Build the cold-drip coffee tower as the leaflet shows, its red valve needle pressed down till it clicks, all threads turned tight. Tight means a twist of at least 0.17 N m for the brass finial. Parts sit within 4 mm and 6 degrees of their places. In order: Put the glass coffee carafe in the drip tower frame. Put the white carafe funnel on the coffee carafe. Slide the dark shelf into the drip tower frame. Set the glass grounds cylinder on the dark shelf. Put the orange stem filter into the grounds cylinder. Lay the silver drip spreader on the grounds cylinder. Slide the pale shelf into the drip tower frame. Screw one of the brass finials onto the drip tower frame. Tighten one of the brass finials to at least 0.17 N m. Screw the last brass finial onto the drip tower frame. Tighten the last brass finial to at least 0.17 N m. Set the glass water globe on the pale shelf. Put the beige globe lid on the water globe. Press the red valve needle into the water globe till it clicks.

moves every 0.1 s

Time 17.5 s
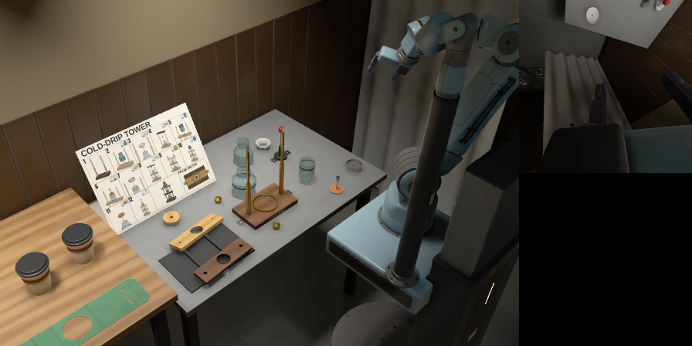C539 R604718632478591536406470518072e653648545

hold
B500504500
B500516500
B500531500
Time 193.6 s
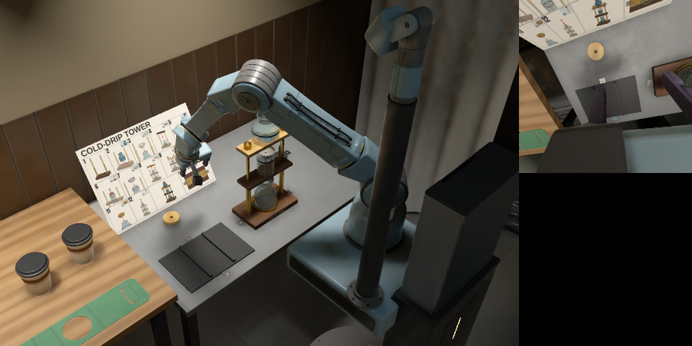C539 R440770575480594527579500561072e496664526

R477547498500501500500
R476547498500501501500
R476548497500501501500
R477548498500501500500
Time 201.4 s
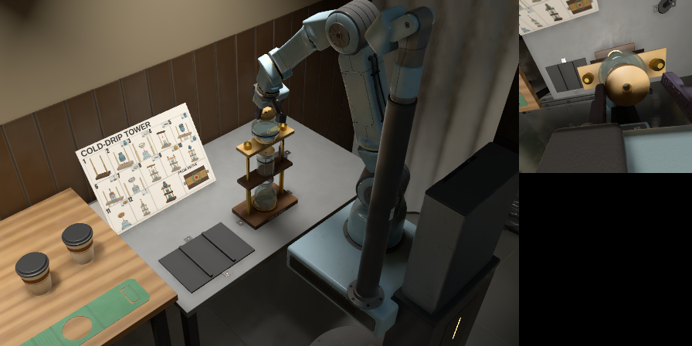C539 R499726591478594525575500566071e550627530

hold
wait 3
R499495497
R501488493
R509481485
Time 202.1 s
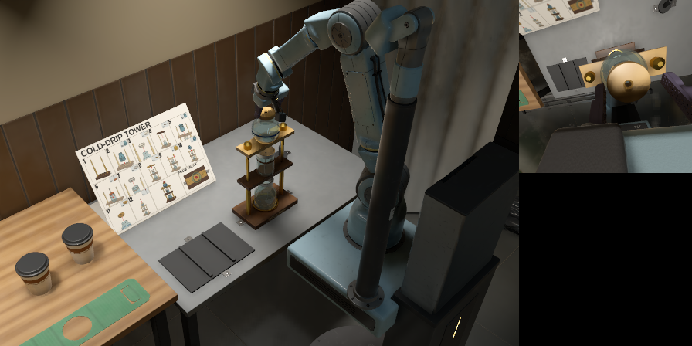C539 R499725590478594525575500566071e552626528

R519478482
R528481494500502500500
R532487511499503500500
R530498529499504499500
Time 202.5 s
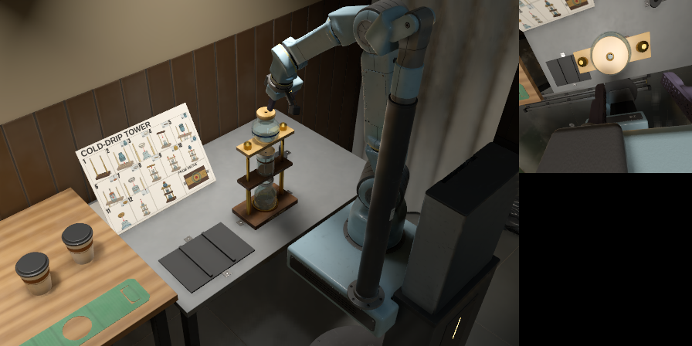C539 R510716588478594525576501565071e565623523

R526507540499505499500
R520517545500505500500
R516523544500505500500e469511528
R512529542500506500500e467514534
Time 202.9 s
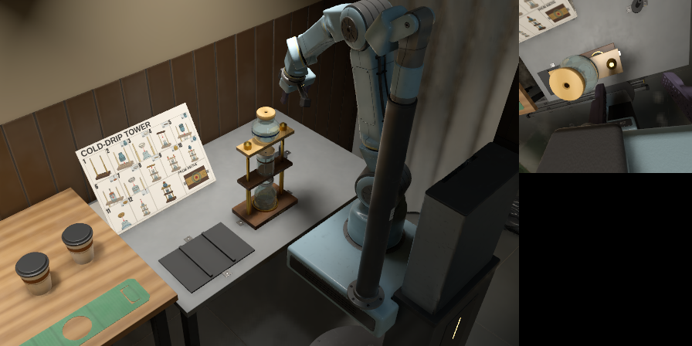C539 R519722606481595526581501559071e556626532

R508534540500505500500e471517539
R507536538500505499500e477520541
R505536537500505499500e481522542
R504537537501505500500e484524542
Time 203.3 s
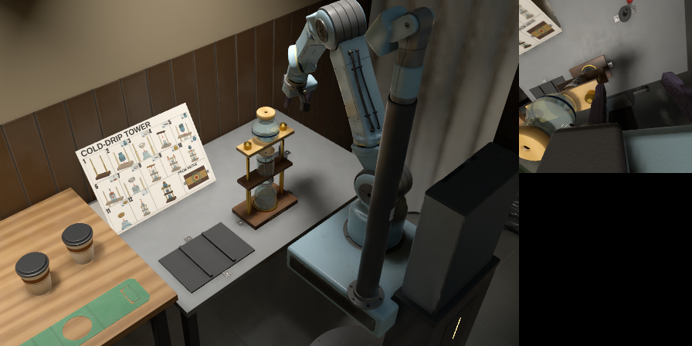C539 R522737623484595526585500552071e545635550

R504537537501505500500
R502537536500505500500
R500537537500505500500
R498537536500505500500
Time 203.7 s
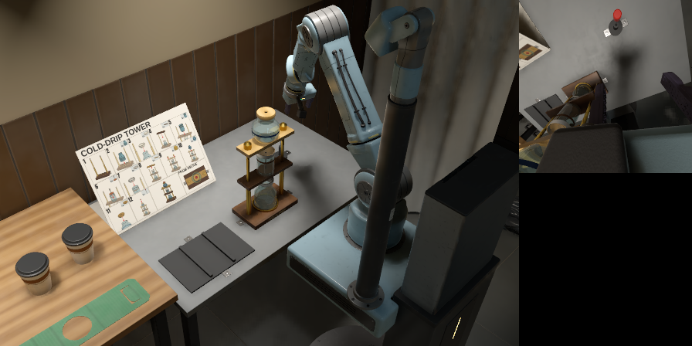C539 R524753639486595527589500546071e540647569

R495537535500505500500
R491539536501505500500
R489539535501505500500
R488537532500505500500
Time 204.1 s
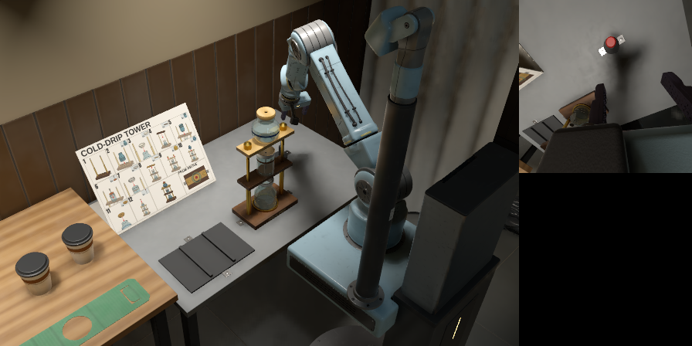C539 R521770655488595529592500539071e534664583

R489535531500505500500
R492527522
R495518512
R497509504
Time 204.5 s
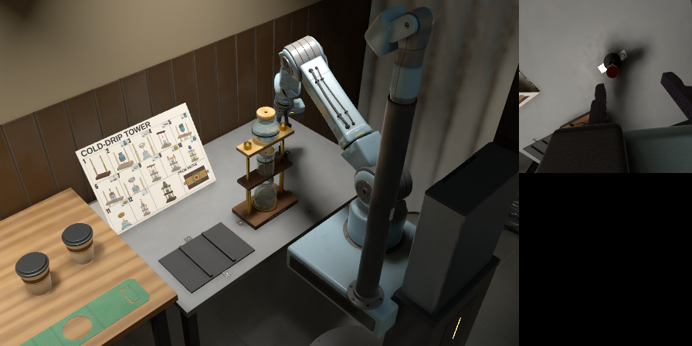C539 R518781664490595529594500535071e530678591

hold
hold
hold
hold
R499505502500500500462
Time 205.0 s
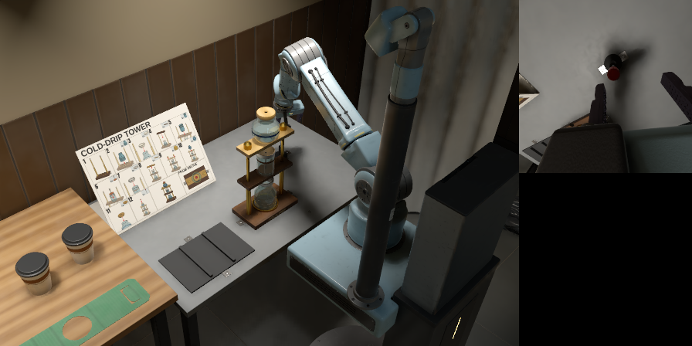C539 R517783665490595529594500535071e530679591

R498511503
R497517505
R498517505
R500515505
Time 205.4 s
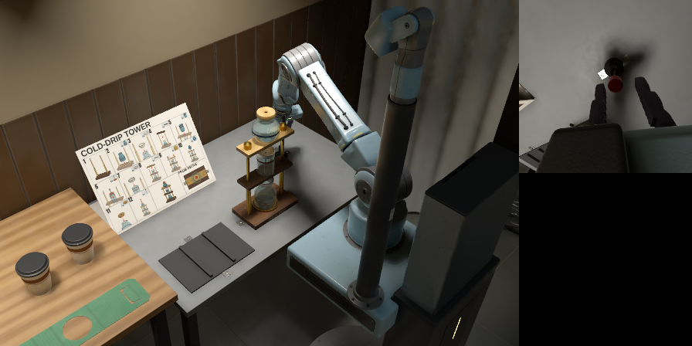C539 R516790667490595529594500535033e529684594

R501510504
R501505502
R501501501
hold
hold
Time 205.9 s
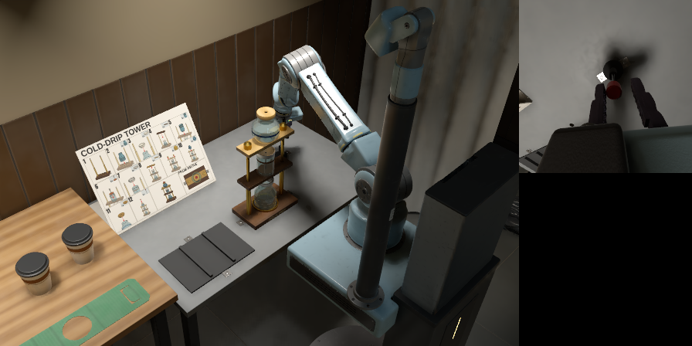C539 R517792668490595529594500535033e530687595

R500500500500500500467
hold
hold
hold
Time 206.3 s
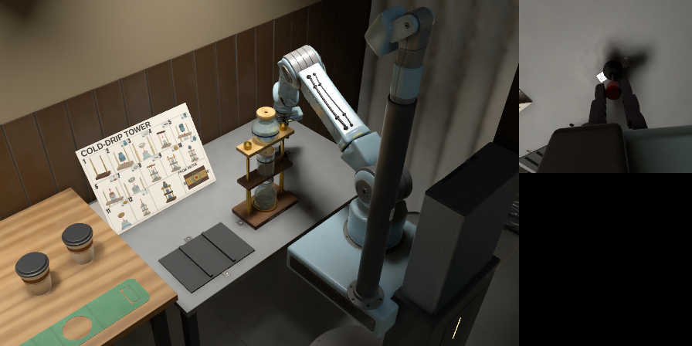C539 R517792668490595529594500535020e530687595

hold
hold
R500499500
R500493500
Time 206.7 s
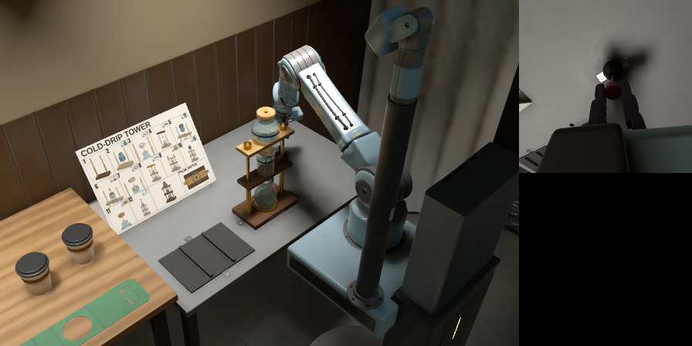C539 R517791668490595529594499535019e530686595

R500485500
R500479500
R499476500
R499474500e496485490
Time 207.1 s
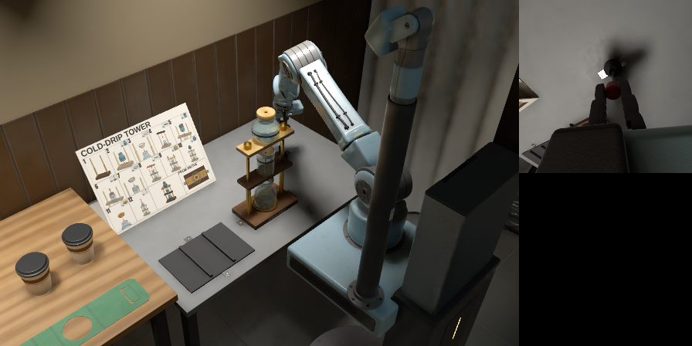C539 R517783668489595529594500535019e530681592

R501474498
R504475488
R509475477
R508471470500499500500
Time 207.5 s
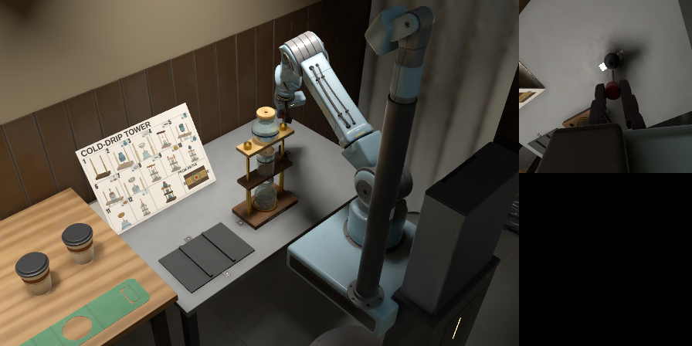C539 R518773664489595529594500535019e530671586

R506467468500498500500
R502462469500496500500
R499458471499495500500
R498455472499495500500
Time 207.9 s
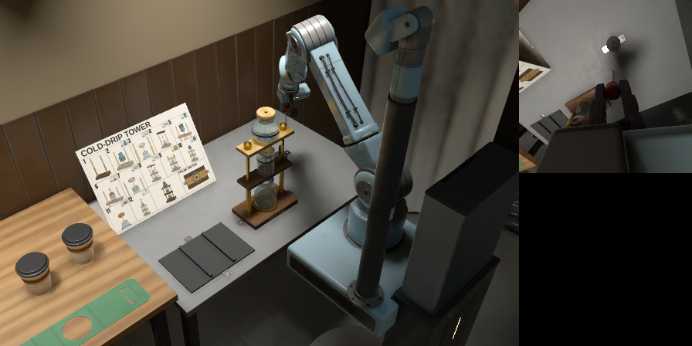C539 R520758651488595529592500539019e534654574

R498456473500495500500
R498455473500495500500
R497455472500495500500
R497455472500495500500
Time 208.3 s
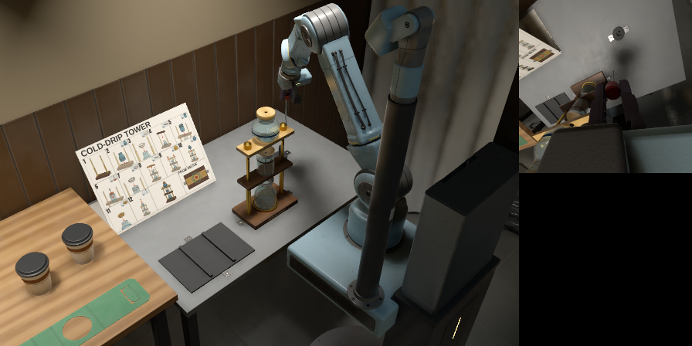C539 R519739639485595528589500546019e539641558

R497455472499495500500
R497454471499495500500
R497455472500495500500
R497454472500495500500
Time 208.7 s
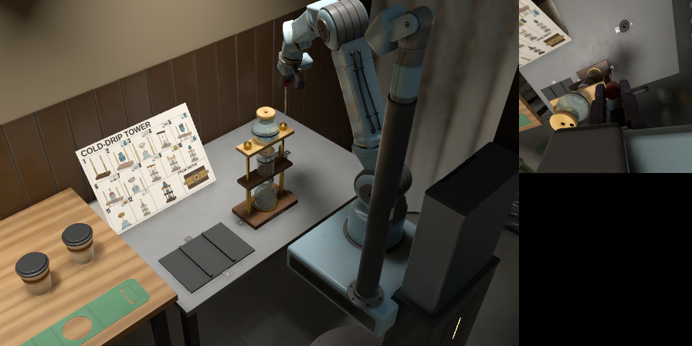C539 R518719626483595527585500552019e548631542

R497456473500495500500
R496457473500495500500
R494457470500495500500
R487462467500494500500
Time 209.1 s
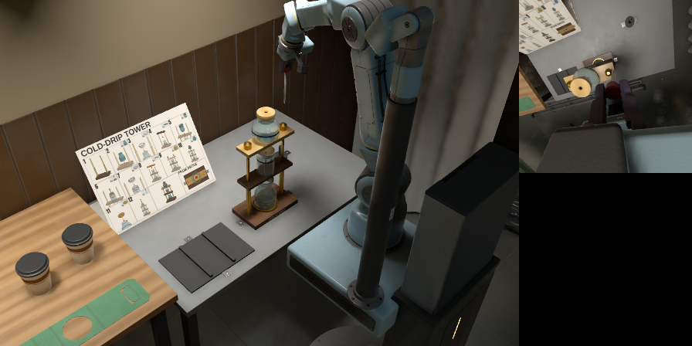C539 R517700614481595526581500558019e560625529

R479470465500494500500
R471486465500495500500
R468498467500495500500
R477508479
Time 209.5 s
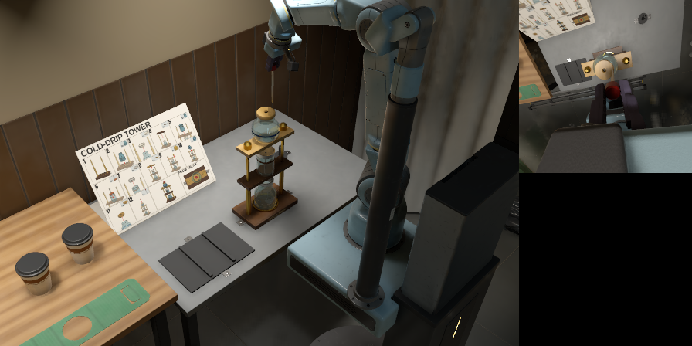C539 R505691597478595524576500566019e566623523

R489512491500499500500
R496508497
R499503499
hold
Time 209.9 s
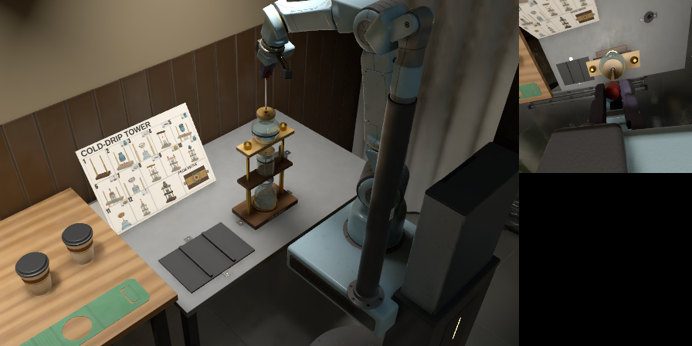C539 R502694594478595524575500566019e564623523

hold
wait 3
R500503500
R500508500500500501500
R500515500
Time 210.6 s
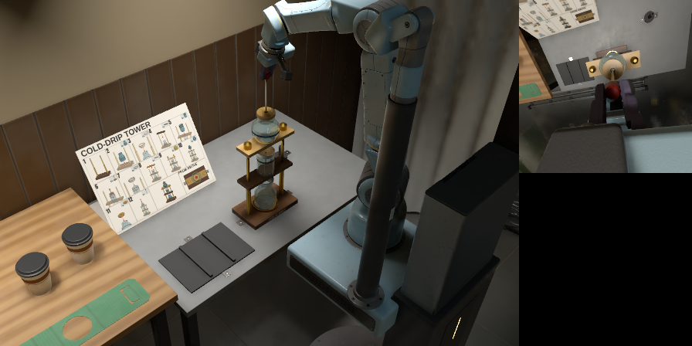C539 R502696594478594524575501566019e564624523

R500521500
R499527500
R500531500
R500533500
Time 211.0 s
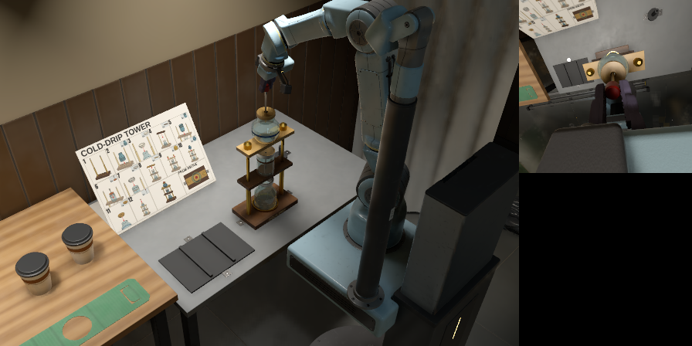C539 R502707595477594524575501566019e560624525

R500531500e483505505
R500524500
R500515499
R501508500
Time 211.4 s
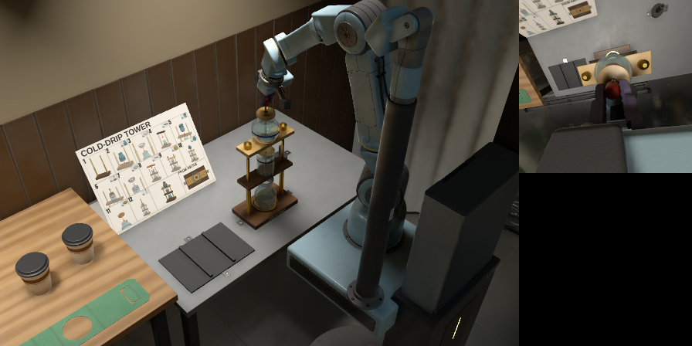C539 R502718594477594524575501566019e555626527

hold
hold
hold
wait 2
R500502500
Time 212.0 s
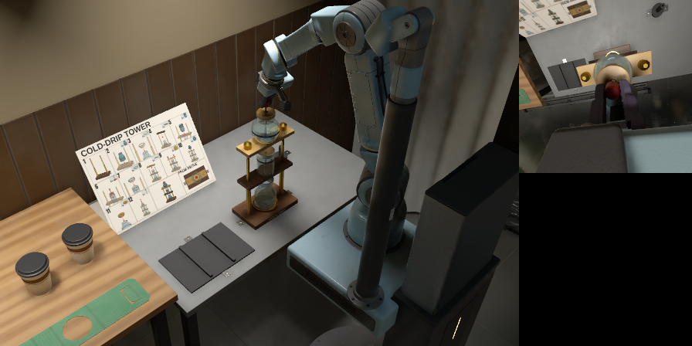C539 R502718595477594524575501566019e554626527

R500504500
R500505500
R500505499
R500505499
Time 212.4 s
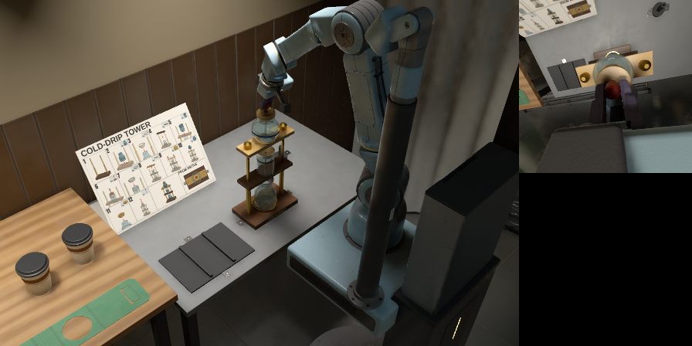C539 R502720594477594524575501566019e553626528

R500505500
R500505501
R500505500
R500504500
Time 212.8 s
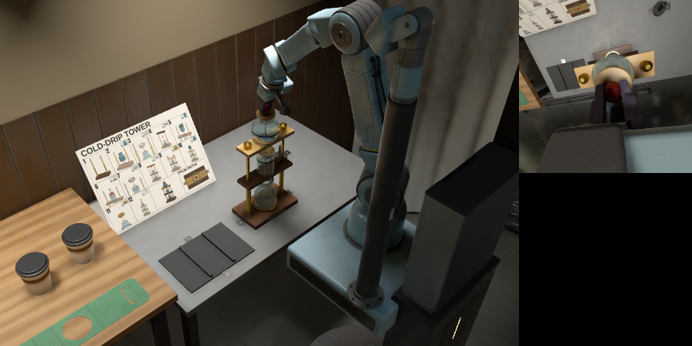C539 R502723594477594524575501566019e552627529

R500503500
R500500500
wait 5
R500502500
R500504500
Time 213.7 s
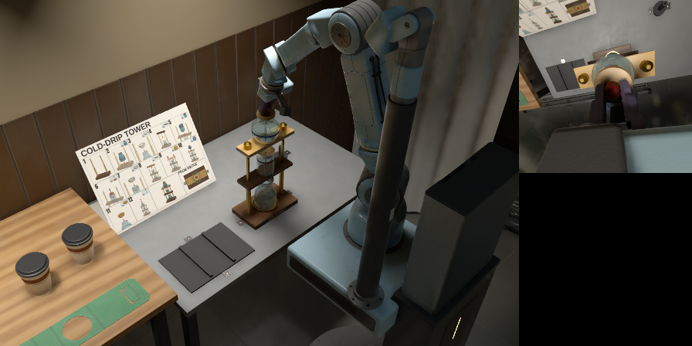C539 R502723594477594524575501566019e552627529

R500505500
R500507500
R499509500
R499510500
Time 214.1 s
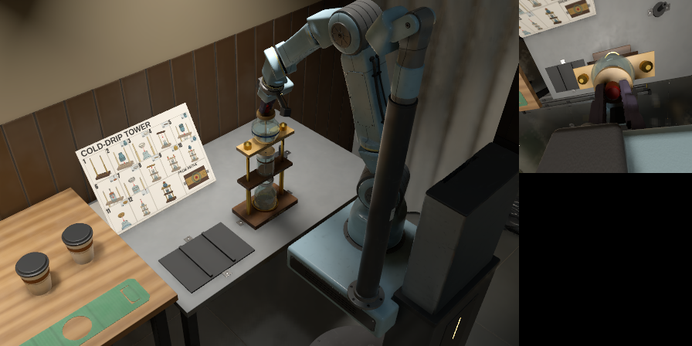C539 R502723595477594525575500566019e552627529

hold
R500509499
R500507499
R500504499
R500502500
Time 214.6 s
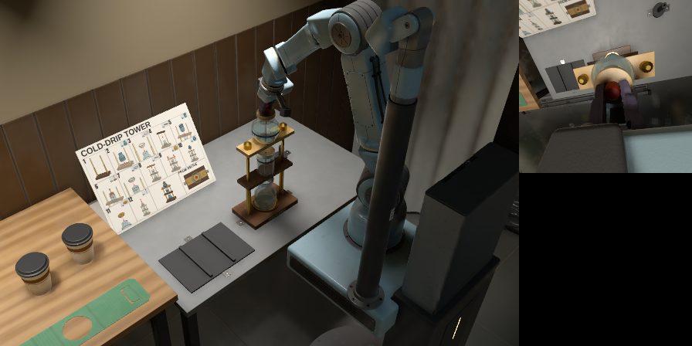C539 R502723595477594525575500566019e552627529

R500500499
hold
hold
R500500500499500500500
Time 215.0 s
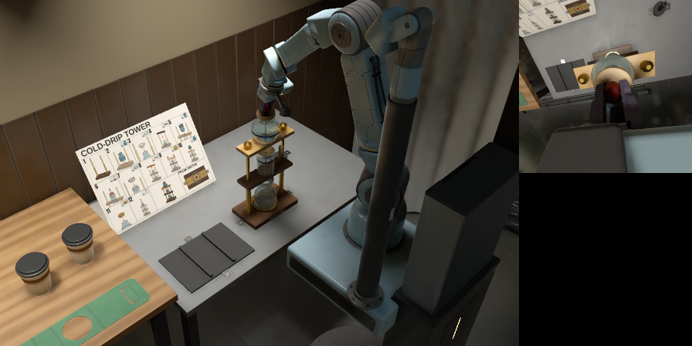C539 R502723594477594525575501566019e552627529

hold
hold
R500500500500500500515
hold
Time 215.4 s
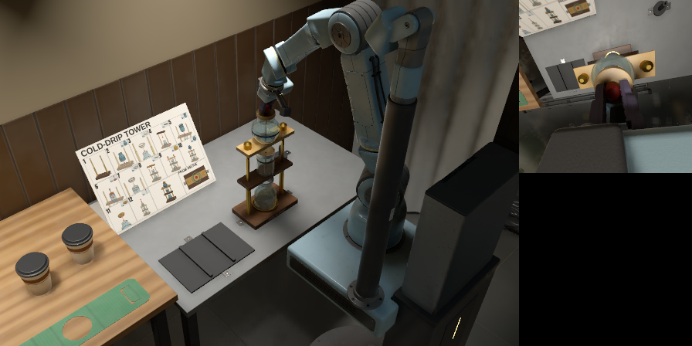C539 R502723594477594524575501566022e552627529

hold
R500500500
R500499499
R499496498
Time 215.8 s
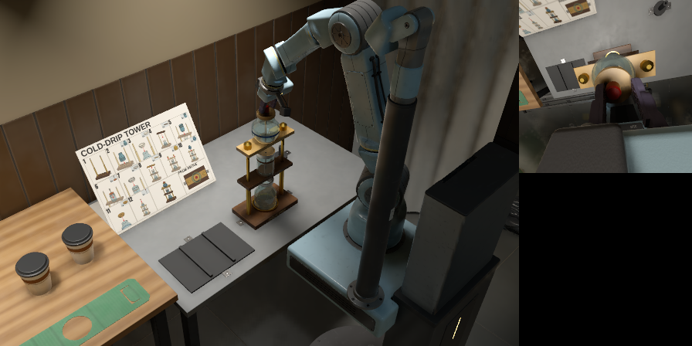C539 R502723594477594524575501566034e552627529

R499492496
R502483494
R505475493
R507471492
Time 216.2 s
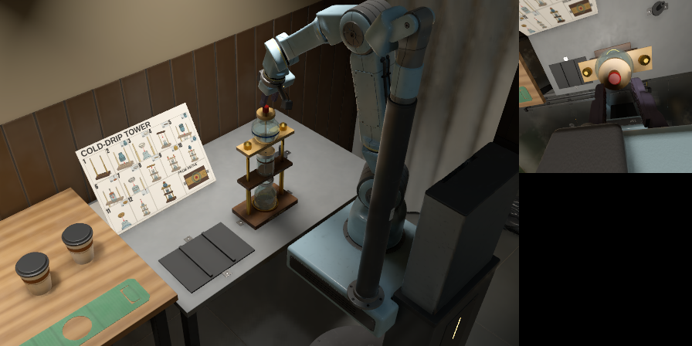C539 R503714592477594524575501566034e557625525

R507473493
R506477494
R504483496
R501491498
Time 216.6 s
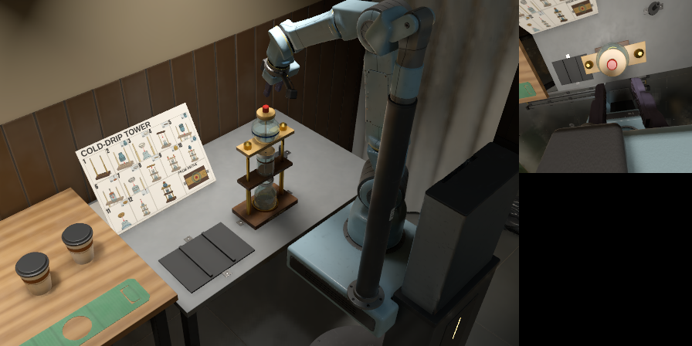C539 R505705589477594524575501566034e566623522

hold
R500500500
hold
hold
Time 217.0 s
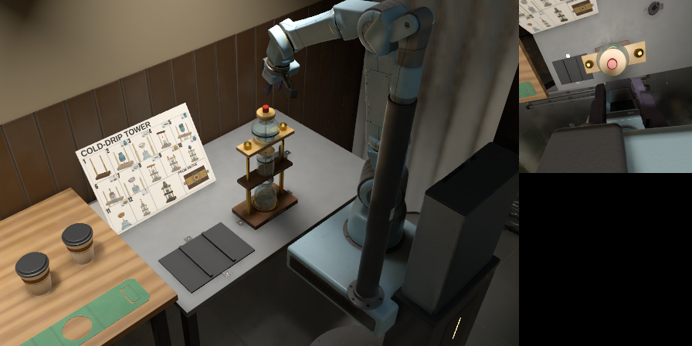C539 R505705589477594524575501566034e566623522

hold
hold
hold
hold
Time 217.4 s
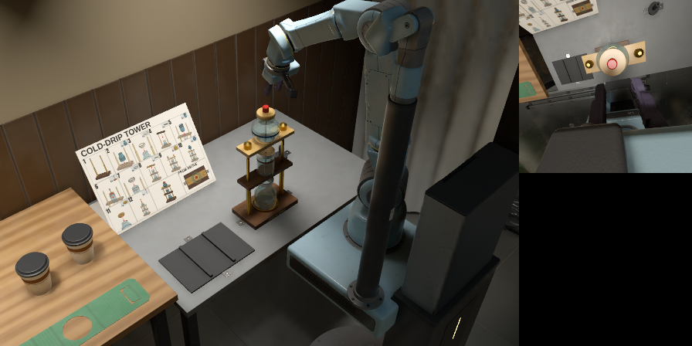C539 R505705589477594524575501566034e566623522

done
